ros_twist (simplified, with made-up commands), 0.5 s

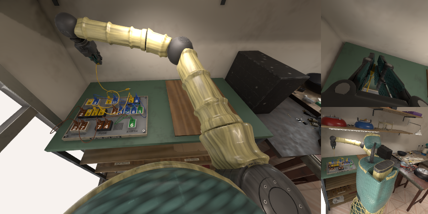R 908 76 249, 53 -17 -83, -31 -95 0, 11. Base. Head -22 46. Camera 125 -30 528, 64 -26 -72, -38 -93 0

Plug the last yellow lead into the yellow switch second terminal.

twist: {linear: {x: -0.215, y: 0.070, z: -0.100}, angular: {x: 0.33, y: 1.03, z: 0.01}}
gripper: {position: 0.000}
cmd_vel: {linear: {x: 0.000, y: 0.000}, angular: {z: 0.000}}
head: {pan: 0.00, tilt: 0.00}
